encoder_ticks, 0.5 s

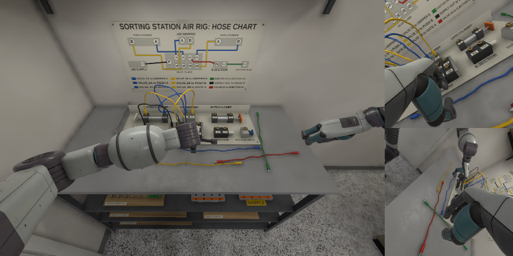R joints 32 94 -38 108 125 -49 -94, 520 -498 194, 36 -5 -93, 8 100 -2, 24, tips 21 36 153, 34 80 154, 9 80 154. L joints 60 33 -76 115 19 -85 76, 607 -7 52, 6 -1 -100, -100 0 -6, 11, tips 24 -36 134, 26 -81 135, 9 -54 93. Torso joints 563. Base. Head 0 45. Camera 117 0 666, 71 0 -71, 0 -100 0
2415,3122,1618,3282,3475,1489,980,24,21,36,153,34,80,154,9,80,154,2734,2418,1183,3354,2268,1078,2915,11,24,-36,134,26,-81,135,9,-54,93,563,0,0,2048,2047,2560

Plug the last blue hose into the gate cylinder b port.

2415,3121,1618,3282,3474,1489,981,24,21,35,153,34,80,155,9,80,154,2733,2441,1192,3362,2281,1084,2901,11,24,-36,133,26,-81,135,9,-54,92,563,0,0,2048,2048,2559
